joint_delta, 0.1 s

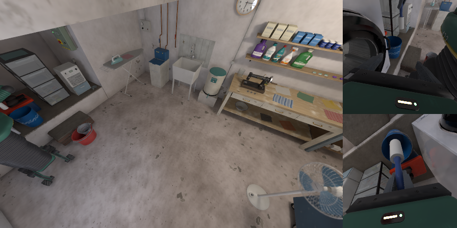R joints 91 83 107 131 80 -86 -114, 456 -383 1043, 44 -20 -87, 42 91 0, 21. L joints 41 31 10 137 60 60 5, 353 124 990, 15 -85 -51, -98 -8 -16, 110. Torso joints 671. Base. Camera -2037 -144 2139, 19 -60 -77, -94 -34 4

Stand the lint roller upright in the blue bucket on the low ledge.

R503500502503501500500490 L501498500503500500497500 B514499499
